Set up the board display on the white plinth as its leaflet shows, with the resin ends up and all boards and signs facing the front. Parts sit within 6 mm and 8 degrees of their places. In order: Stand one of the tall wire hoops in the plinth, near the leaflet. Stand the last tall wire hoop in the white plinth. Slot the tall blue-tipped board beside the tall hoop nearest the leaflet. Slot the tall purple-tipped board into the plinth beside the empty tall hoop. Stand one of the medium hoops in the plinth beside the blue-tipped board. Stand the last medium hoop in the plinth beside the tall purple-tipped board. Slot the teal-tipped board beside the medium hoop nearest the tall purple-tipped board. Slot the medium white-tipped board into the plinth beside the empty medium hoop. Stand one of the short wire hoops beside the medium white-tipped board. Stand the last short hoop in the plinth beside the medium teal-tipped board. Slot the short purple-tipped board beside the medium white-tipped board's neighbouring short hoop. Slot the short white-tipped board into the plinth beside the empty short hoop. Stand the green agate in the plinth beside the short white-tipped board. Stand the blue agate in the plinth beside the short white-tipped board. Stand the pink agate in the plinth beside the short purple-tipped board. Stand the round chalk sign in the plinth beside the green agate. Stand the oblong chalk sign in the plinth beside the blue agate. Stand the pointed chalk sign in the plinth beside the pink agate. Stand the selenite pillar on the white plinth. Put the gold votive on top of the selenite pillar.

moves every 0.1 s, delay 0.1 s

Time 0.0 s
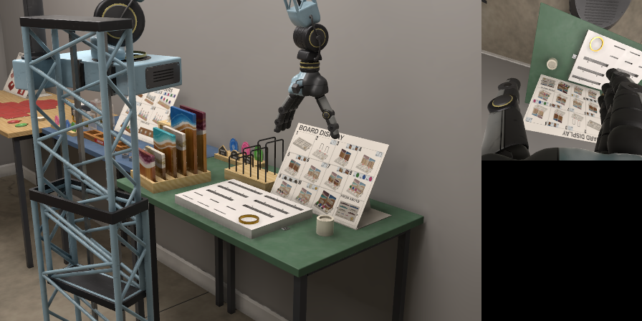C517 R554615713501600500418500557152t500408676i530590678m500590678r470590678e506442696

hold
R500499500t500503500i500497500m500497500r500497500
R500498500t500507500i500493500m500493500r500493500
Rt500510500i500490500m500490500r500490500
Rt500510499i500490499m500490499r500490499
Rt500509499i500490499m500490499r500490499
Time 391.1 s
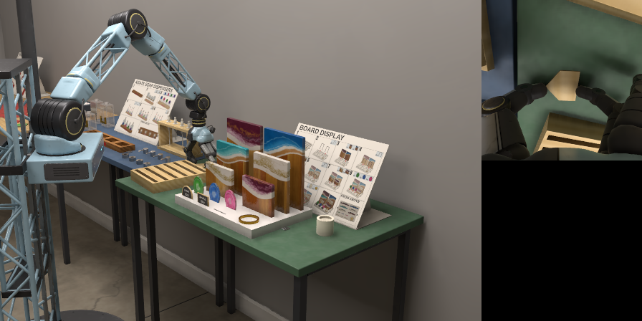C517 R458702899502600499577498436049t500463660i530625657m500535661r470625657e394550849

R500501500t500500501i500497502m500496499r500498501
Rt500502501i500493506m500493498r500494505
R500502500i500493506r500493506
Rt500504499i500492506m500493497r500492506
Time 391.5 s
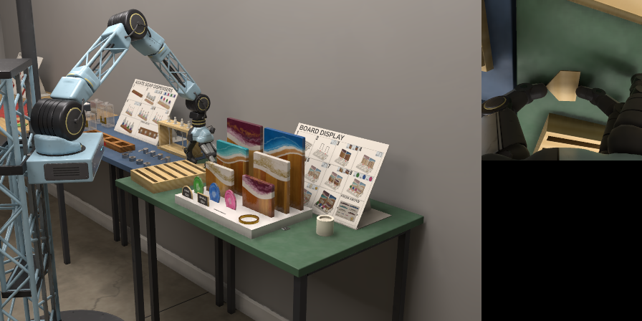C517 R458702899503600499577497436050t500462660i530622659m500535661r470622659e394550849

Ri500492506r500492506
Ri500492506r500492506
Ri500492505r500492505
R500503500i500492505r500492505
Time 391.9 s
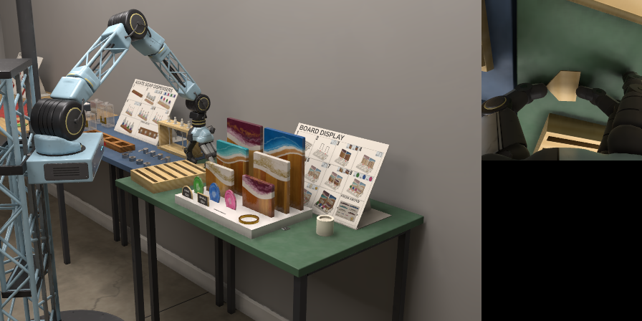C517 R458702900503600499577498436050t500463660i530612667m500535661r470613666e394550849

R500503500i500492505r500492505
Ri500492505r500492505
hold
R499503500i500492505r500492505
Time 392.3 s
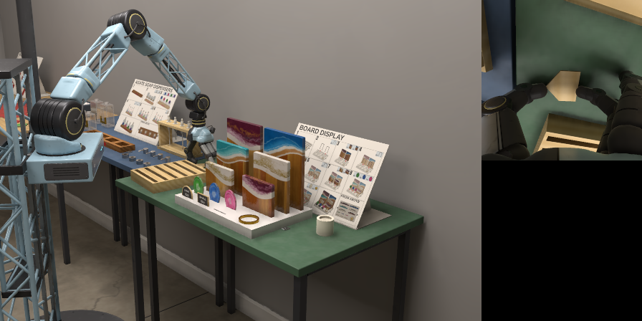C517 R458702899504600499577496436050t500462660i530608669m500535661r470609669e394550849

hold
Ri500492505r500492505
hold
Ri500494503r500494503
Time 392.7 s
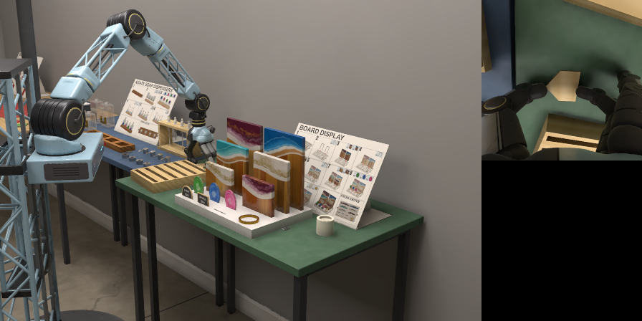C517 R458702899504600498577496436050t500462660i530606671m500535661r470607670e393550850

hold
R498502500
R499499500i500493504r500492504
R499496500
R499493500i500493504r500492504
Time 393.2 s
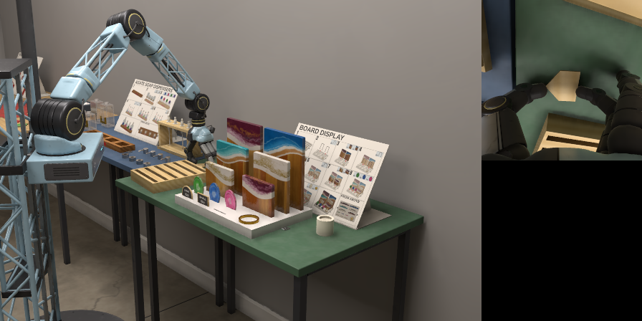C517 R458702899504600498577495436050t500462660i530604672m500535661r470605671e393550850

R499491500m500494498r500493503
R500490500
R501490500
R501489499
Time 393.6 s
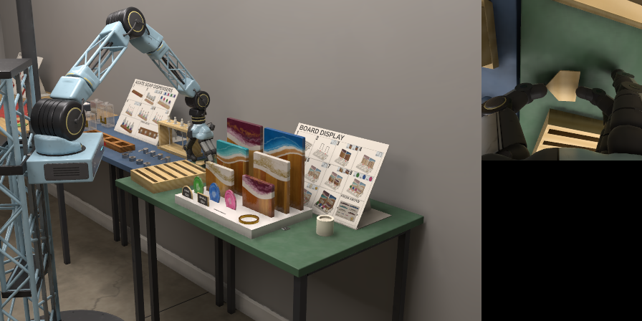C517 R458698900503600499577497436050t500462660i530598675m500535661r470596676e393548848

R500488499
R500486500
R500486500
R500486500
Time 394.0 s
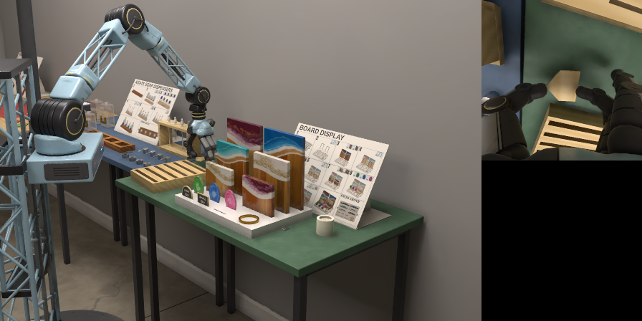C517 R458693899503600499577497436050t500462660i530598675m500535661r470595676e392545846

R500487500
R500489500
R501492500
R501495499
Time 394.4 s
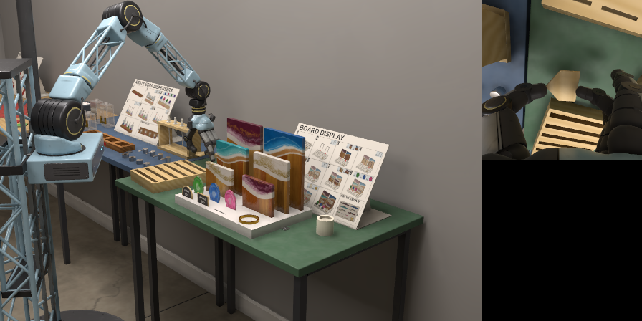C517 R458688899503600499577497436050t500462660i530598675m500535661r470595676e391542844

R500497499
hold
R500500500
hold
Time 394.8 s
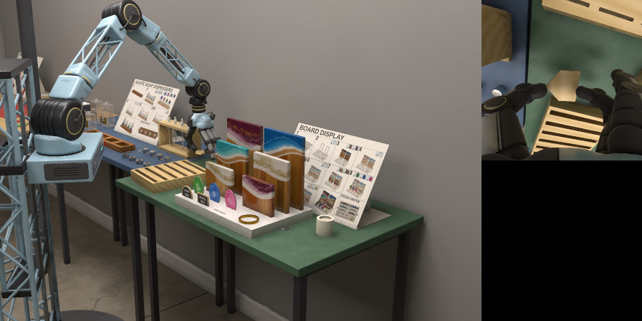C517 R458686899503600499577497436050t500462660i530598675m500535661r470595676e390541844

hold
R498499497500497500500
R497499494500493500500
R495498491500490500500
